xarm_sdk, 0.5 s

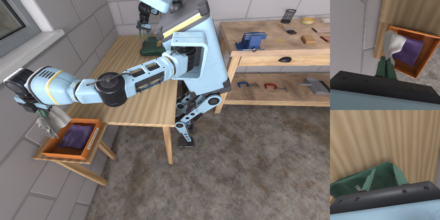R 408 -327 991, 25 1 -97, 97 1 25, 44. L 691 505 1021, 40 1 -92, -92 -2 -40, 4. Base. Camera 49 820 1481, 14 -62 -77, -99 -12 -8
right.set_servo_cartesian([407.8, -326.8, 990.9, 165.2, -0.4, 90.4])
right.set_gripper_position(344)
left.set_servo_cartesian([690.6, 505.0, 1021.4, -156.5, -0.2, -88.8])
left.set_gripper_position(29)
base.move(0.0, 0.0, 0.0)

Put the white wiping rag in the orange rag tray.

right.set_servo_cartesian([407.7, -326.9, 990.9, 165.3, -0.4, 90.5])
right.set_gripper_position(348)
left.set_servo_cartesian([696.4, 510.4, 1018.4, -156.2, 0.8, -89.8])
left.set_gripper_position(0)
base.move(0.0, 0.1, 0.0)
